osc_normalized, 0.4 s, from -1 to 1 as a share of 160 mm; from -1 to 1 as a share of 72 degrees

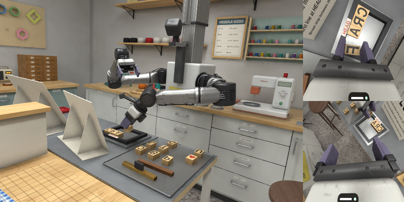R 471 -36 307, 11 77 -63, 98 -21 -8, 94. L 611 185 94, 30 -51 -81, -87 -50 0, 41. Base. Camera 1122 1004 409, -61 -77 -20, -79 61 6

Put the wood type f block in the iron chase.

[0.000, 0.000, 0.000, 0.000, 0.000, 0.000, -1.00, 0.052, -0.088, -0.067, -0.045, -0.016, -0.151, 0.37, 0.000, 0.000, 0.000]
